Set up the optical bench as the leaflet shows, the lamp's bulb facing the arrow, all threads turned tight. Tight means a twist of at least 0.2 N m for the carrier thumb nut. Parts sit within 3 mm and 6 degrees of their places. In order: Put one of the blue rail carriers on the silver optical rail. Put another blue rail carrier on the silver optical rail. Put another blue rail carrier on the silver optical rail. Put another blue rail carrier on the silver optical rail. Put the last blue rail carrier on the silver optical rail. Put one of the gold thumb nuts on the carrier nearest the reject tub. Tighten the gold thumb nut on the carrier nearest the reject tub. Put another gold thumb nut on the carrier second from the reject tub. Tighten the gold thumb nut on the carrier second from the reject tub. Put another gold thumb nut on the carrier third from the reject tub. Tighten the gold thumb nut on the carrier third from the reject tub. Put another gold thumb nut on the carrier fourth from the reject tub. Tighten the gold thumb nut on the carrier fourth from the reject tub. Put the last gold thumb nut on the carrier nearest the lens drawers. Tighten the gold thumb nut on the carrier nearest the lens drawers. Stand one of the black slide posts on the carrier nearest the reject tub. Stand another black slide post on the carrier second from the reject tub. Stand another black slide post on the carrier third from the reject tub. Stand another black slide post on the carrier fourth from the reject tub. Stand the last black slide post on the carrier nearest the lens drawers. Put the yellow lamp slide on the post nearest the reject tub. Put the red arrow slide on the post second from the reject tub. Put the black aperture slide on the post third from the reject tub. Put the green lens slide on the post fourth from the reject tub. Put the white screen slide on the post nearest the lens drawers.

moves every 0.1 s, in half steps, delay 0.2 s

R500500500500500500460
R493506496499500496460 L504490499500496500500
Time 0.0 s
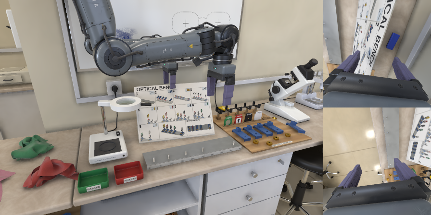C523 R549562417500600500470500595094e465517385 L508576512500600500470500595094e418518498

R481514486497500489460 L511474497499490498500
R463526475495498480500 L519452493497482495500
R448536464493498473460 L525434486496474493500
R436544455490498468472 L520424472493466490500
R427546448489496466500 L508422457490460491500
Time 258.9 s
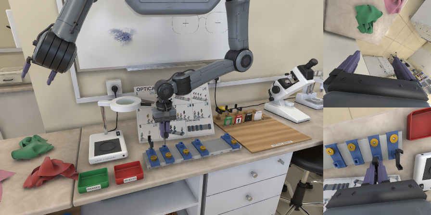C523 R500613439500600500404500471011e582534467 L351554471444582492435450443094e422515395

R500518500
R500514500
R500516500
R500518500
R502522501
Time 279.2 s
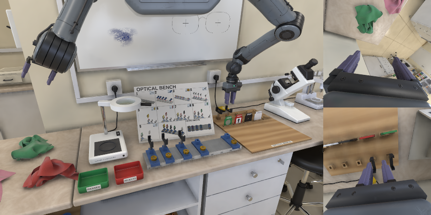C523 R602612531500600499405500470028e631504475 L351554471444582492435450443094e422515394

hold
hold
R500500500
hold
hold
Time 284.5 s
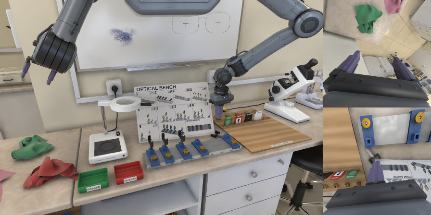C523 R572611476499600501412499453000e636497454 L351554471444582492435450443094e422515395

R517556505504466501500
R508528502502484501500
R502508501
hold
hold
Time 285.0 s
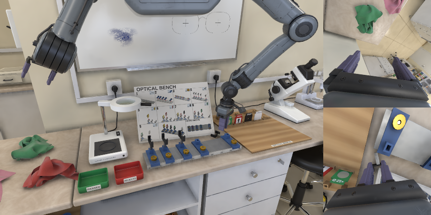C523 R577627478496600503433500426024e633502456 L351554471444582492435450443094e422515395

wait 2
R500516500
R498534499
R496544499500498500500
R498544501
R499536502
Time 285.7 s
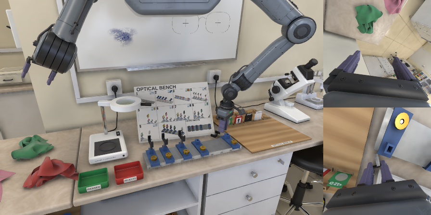C523 R577631478496600503433500426024e630506455 L351554471444582492435450443094e422515395

R500526500
R500514500
hold
R500500500
R500500500502500501476
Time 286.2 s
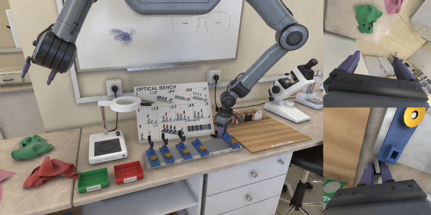C523 R577639478497600503433500425024e626510455 L351554471444582492435450443094e422515395

hold
hold
hold
hold
hold
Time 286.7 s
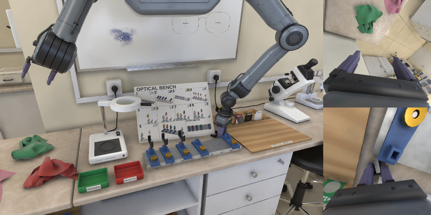C523 R577639478496600503433500425013e626510455 L351554471444582492435450443094e422515395

hold
hold
R500486500
R500470500
R504458499
R509452498498502499500
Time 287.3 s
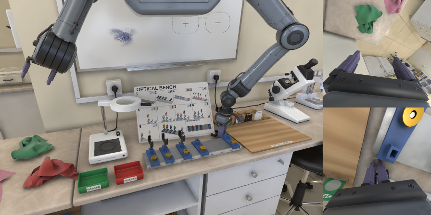C523 R577636478496600503433500425011e628508455 L351554471444582492435450443094e422515395

R518454497498518499500
R529462492498536499500
R540480484498558499500
R545494480500574500500
R548502478500580500500
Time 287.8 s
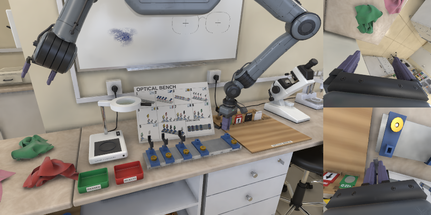C523 R583625476498600502416499446011e635499453 L351554471444582492435450443094e422515395

R549504481499580498500e507482477
R547508482499580498500
R545512481501580498500
R541518478500580500500
R543522481502582501500
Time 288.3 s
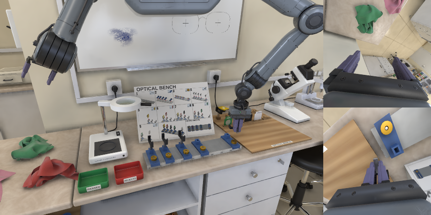C523 R596627470501600503402500520011e636495445 L351554471444582492435450443094e422515395

R542524483502580499500
R538524484502574499500
R529518487502558499500
R521512491501540498500e490506485
R512506495500520500500
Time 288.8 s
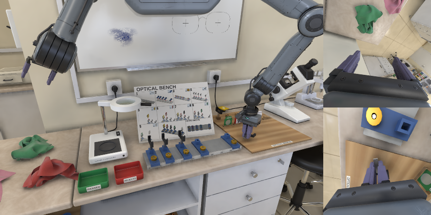C523 R607633465503600503438500579011e631497433 L351554471444582492435450443094e422515395

R502502499500506500500
hold
R498500501
hold
hold
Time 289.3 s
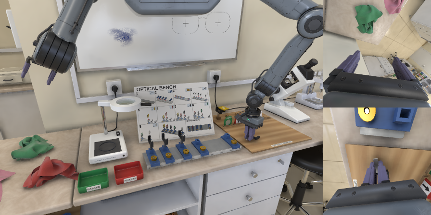C523 R608634465504600502446500584011e630497433 L351554471444582492435450443094e422515395

R500506500
R500512500
R500514500
R502512501
hold
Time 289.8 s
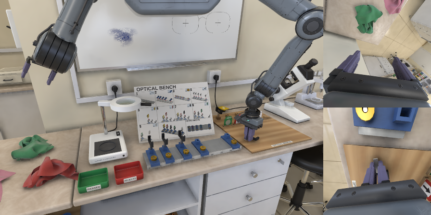C523 R608636465504600502446500584011e629499433 L351554471444582492435450443094e422515395

R500502500
hold
hold
R500502500500500500513
hold
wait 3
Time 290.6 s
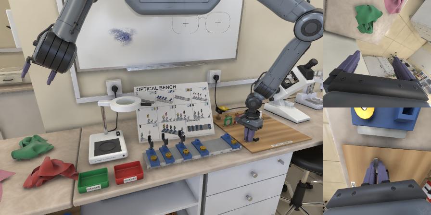C523 R608637465504600503446500584022e628500433 L351554471444582492435450443094e422515395

hold
R498488499
R498466499
R502460501498488501500
R506470502494466507500
R507482506493446510500
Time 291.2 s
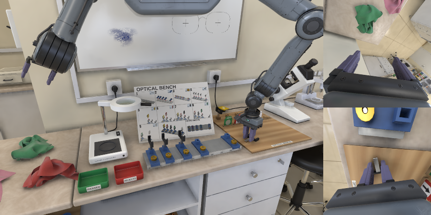C523 R608632465504600502445500583024e632495433 L351554471444582492435450443094e422515395

R509488507494430515500
R509492507493422517500
R510494507495420519500
R510494507498420522500
R510494507500420523500
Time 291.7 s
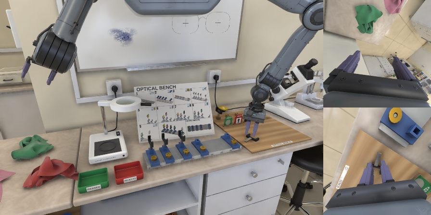C523 R610628466492600495407494537024e639490447 L351554471444582492435450443094e422515395

R511494505502420523500
R510494507506420524500
R510494507507422527500
R512496508509424527500
R512498510512424530540
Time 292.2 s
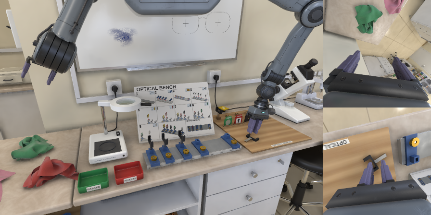C523 R613627468477596486411473462024e642488458 L351554471444582492435450443094e422515395

R512498508514424531540
R512498508516424532540
R512498508519426535540
R512498510521428537537
R512496508523430538500
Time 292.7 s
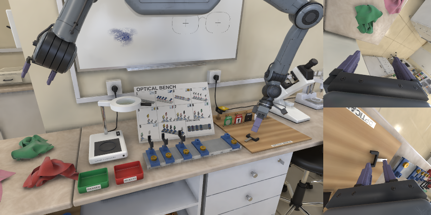C523 R616626470463590477469464412048e641491466 L351554471444582492435450443094e422515395

R512496510525432538500
R512498508527434539500
R510498507526444534500
R507498506520458526500
R505500504510474515500
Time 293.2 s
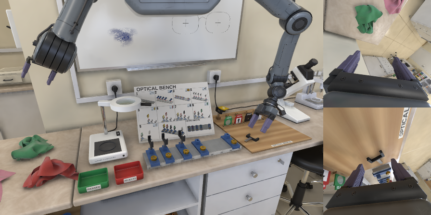C523 R620625472450581469539489409078e636497475 L351554471444582492435450443094e422515395

R501500502505490505500
hold
hold
hold
hold
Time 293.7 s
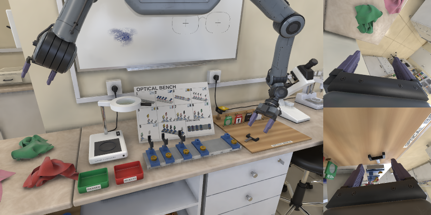C523 R621625473447578466554500416078e635498477 L351554471444582492435450443094e422515395

hold
R501502498
hold
R499500498
hold
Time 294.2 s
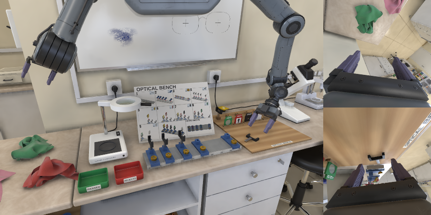C523 R621625473447578467554500416078e635499477 L351554471444582492435450443094e422515395

hold
R493514496
R484528491
R475534487
R477534485
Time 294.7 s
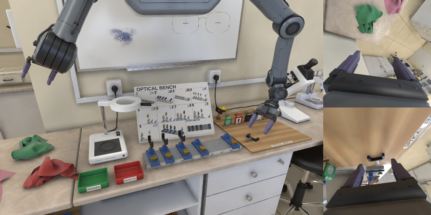C523 R619628472447578466554500416078e633501477 L351554471444582492435450443094e422515395

R483530487
R486522490
R493510496
hold
R502500501
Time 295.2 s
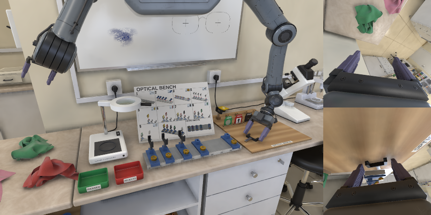C523 R614635469447578466554500416078e628507477 L351554471444582492435450443094e422515395

R500500500500498500460
R498500499500498500460
R500500500500500500460
hold
hold
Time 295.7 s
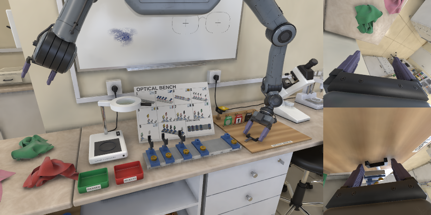C523 R614635469448578466554500416078e628507477 L351554471444582492435450443094e422515395

R500500500500500500460
R500500500500500500460
R500500500500500500490
R500500500500500500490
R500500500500500500490
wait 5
R492484498494508498500
R483466495487520494500
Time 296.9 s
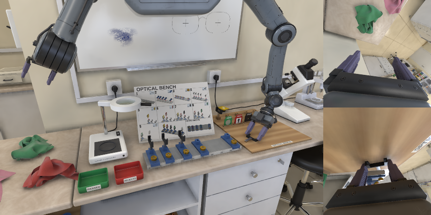C523 R614635469448578466554500416057e628507477 L351554471444582492435450443094e422515395

R471460492477538487500
R453462489466554482500
R444464486458564480500
R442464486456566479500
R446464485456566479500
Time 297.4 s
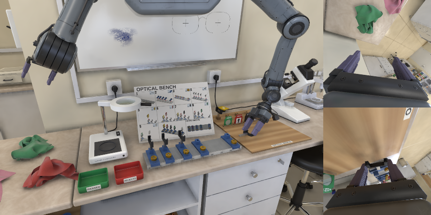C523 R604625466445577468515471405057e636498468 L351554471444582492435450443094e422515395

R444464486455566481500
R444464486454564481500e513478477
R442466486454564481500
R442468486453564483500
R440472483451564482500
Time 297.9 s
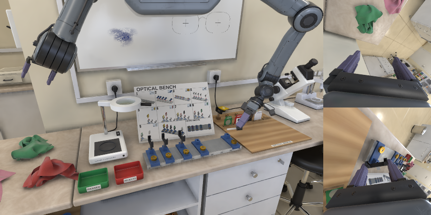C523 R589615463440575471454438436057e640491460 L351554471444582492435450443094e422515395

R438480485451562482500
R436488484449562483500
R434494483449562483500
R432498483449562483500
R433498481449560483500
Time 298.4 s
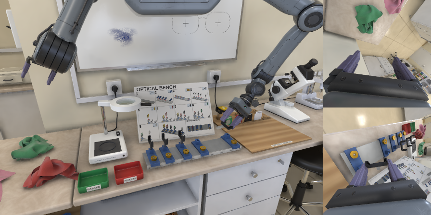C523 R571610459435571473425434507057e638493451 L351554471444582492435450443094e422515395

R432498483448560485500
R434500483446560485500
R434500483446560485500
R434498483446558487500
R436498484447554487500
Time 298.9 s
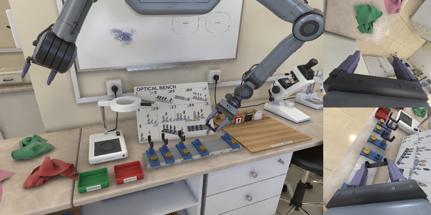C523 R554610455431568476438462569057e632500442 L351554471444582492435450443094e422515395

R450498486459542491500
R467500491473528492500
R485500496485514496500
hold
hold
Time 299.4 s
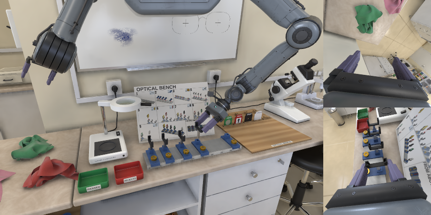C523 R541610451428566478471500596057e622506431 L351554471444582492435450443094e422515395

hold
R502508501
R501518502499502502500
R499518502
R501514498
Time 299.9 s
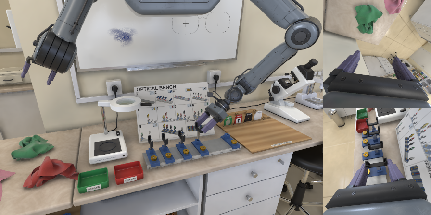C523 R541612452428566478471500596057e621507432 L351554471444582492435450443094e422515395

R500516500
R500520500
R500522500
R500520500
R500512500
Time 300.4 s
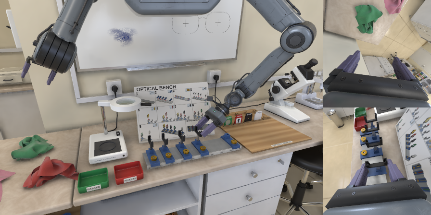C523 R541617451427565479472500596057e619510433 L351554471444582492435450443094e422515395

hold
hold
R502504499501500498516
hold
hold
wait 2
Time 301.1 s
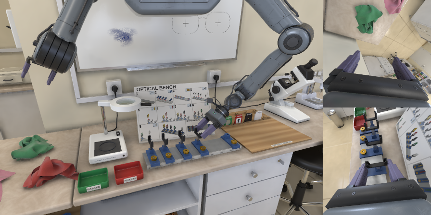C523 R541618451427565479471500596058e618511434 L351554471444582492435450443094e422515395

hold
R507492504
R521480508
R539474515505494497500
R552476529519486493500
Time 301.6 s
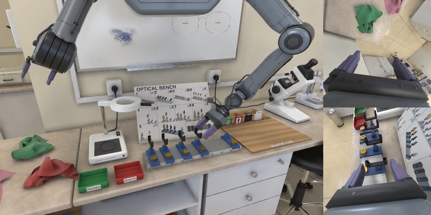C523 R543616452428565478471500596073e620509434 L351554471444582492435450443094e422515395

R570484545530474490500
R591496559539464486500e553458542
R605504571544458483500
R607504570543454481500
R602504574541450480500
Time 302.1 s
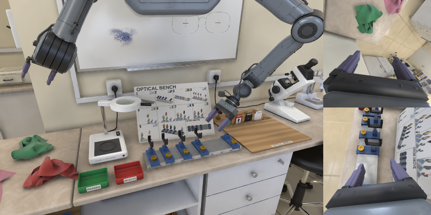C523 R565613465442579482446478581073e633498442 L351554471444582492435450443094e422515395

R594504587539448478500
R571504603536444475460
R539504613532442474460
R513504622528442475460
R500504625524444475462
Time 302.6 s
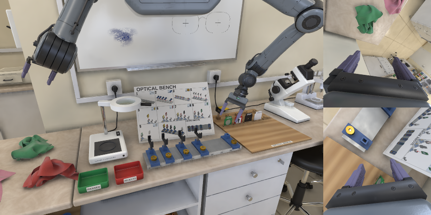C523 R587614491468594490409473532070e639494456 L351554471444582492435450443094e422515395

R496502624522446475500
R495500621518446474500
R494500602513452477500
R495500576507464481500
R498500543503480488500
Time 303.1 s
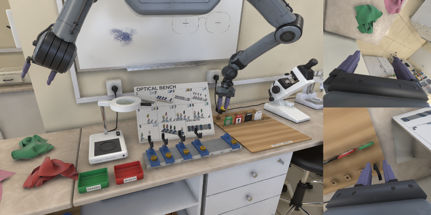C523 R587615524494600499402494479032e630505473 L351554471444582492435450443094e422515394

hold
R499500502
R501500498501500498500
hold
hold
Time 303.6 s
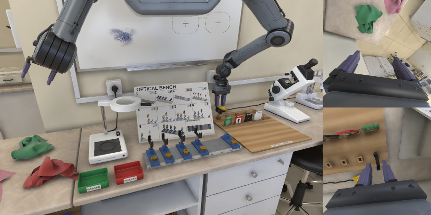C523 R587615529500600500405500470032e627508477 L351554471444582492435450443094e422515395

hold
R500518500
R500536500
R499544498
R500544500
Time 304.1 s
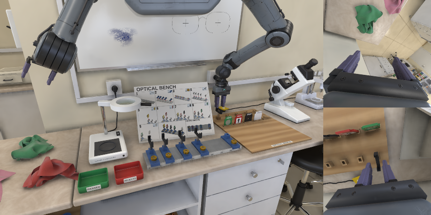C523 R587619529500600500405500470032e626509478 L351554471444582492435450443094e422515395

R500536500
R500526500
R500514500
R500504500
hold
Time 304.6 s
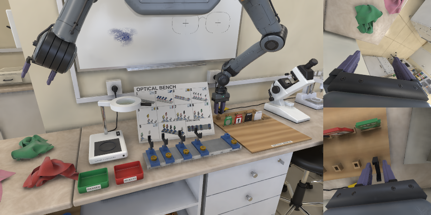C523 R587627529500600500405500470032e622513478 L351554471444582492435450443094e422515395

R501500498500500500468
R500500500
hold
hold
hold
hold
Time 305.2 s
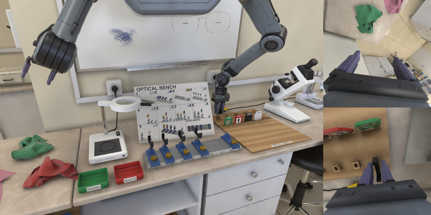C523 R587627529500600500405500470012e622513478 L351554471444582492435450443094e422515395

hold
hold
R500478500
R501456496
R505444476
R511442453
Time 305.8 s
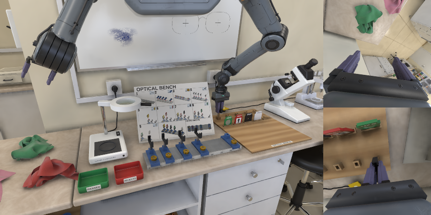C523 R587622529500600500405500470011e624511477 L351554471444582492435450443094e422515395

R518446420
R524450394e565418460
R520468377499502502500
R513486373
R491498371
